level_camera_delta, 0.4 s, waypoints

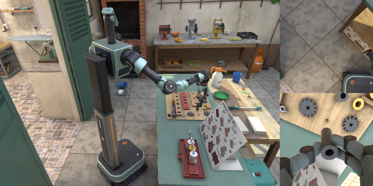R 479 915 1317, 2 100 1, 91 -2 41, 11, tips 0 -13 144, 12 14 145, -12 17 146. L -188 790 2146, 33 90 29, 66 0 -75, 126, tips 0 75 145, 12 -74 147, -12 -74 147. Base. Camera 1100, -2 53 85, 100 4 0

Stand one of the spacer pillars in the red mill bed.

R500433456500484500489t500527484i500480490m500474487 L500500500500500500500 B500500500
